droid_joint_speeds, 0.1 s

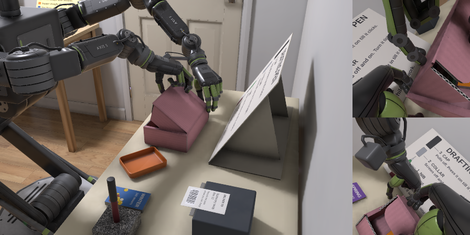R joints 98 21 -95 98 52 -59 66, 554 46 116, 21 10 -97, 88 42 24, 53, tips 15 12 125, 23 79 126, 6 79 125, -10 41 66, -21 39 60. L joints 113 23 -144 74 13 17 103, 641 101 48, 18 -19 -97, -63 73 -26, 44, tips 15 -17 124, 24 -77 126, 6 -76 125, -10 -40 66, -21 -39 60. Torso joints 256. Base. Camera 858 -855 561, -28 82 -49, 95 31 -2

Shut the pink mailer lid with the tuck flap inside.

[0.00, 0.00, 0.00, 0.00, 0.00, 0.00, 0.00, 0.61, 0.007, 0.016, -0.006, 0.000, -0.013, -0.005, 0.000, 0.000, 0.000, 0.000, 0.000, 0.000, 0.000, 0.000, 0.000, 0.00, 0.00, 0.00, 0.00, 0.00, 0.00, 0.00, 0.54, 0.000, 0.000, 0.000, -0.002, 0.006, -0.010, 0.000, 0.000, 0.000, 0.000, 0.000, 0.000, 0.000, 0.000, 0.000, 0.000, 0.000, 0.000, 0.00]
